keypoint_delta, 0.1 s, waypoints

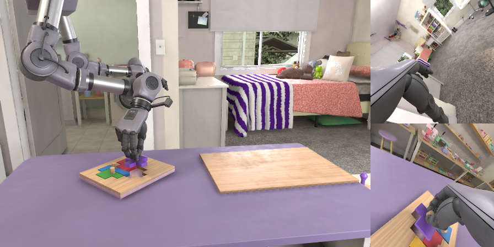R -150 330 836, 0 100 -1, -41 0 -91, 7, tips 15 36 124, 21 58 125, 5 57 125, -12 43 56, -28 40 51. L -162 287 1728, 8 94 34, -80 26 -54, 96, tips 15 12 123, 26 -105 124, 5 -106 125, -16 -106 122, -40 -102 103. Base. Camera 413, 0 27 96, 100 1 0

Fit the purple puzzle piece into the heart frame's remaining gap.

R499500500497500493502500506t501508498i500495498m500497498r500499501l500500500 L501499500499501500499502500 B500500500
